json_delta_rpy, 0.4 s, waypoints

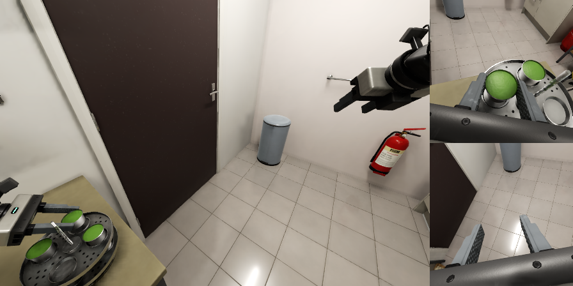R 469 -416 406, 69 -18 -71, -26 -97 0, 57. L 449 347 132, 25 -80 -55, -96 -29 0, 46. Base. Camera 129 -13 542, 84 -12 -53, -14 -99 0

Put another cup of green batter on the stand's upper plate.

{"right": {"position": {"x": -0.2, "y": -0.1, "z": 0.0}, "rotation": {"roll": 0.0, "pitch": 0.4, "yaw": -0.4}}, "left": {"position": {"x": 0.5, "y": 0.3, "z": -2.5}, "rotation": {"roll": 0.0, "pitch": 0.0, "yaw": 0.1}, "grip": 0.33}, "base": {"forward": 0.0, "left": 0.1, "turn_left": 0.0}}
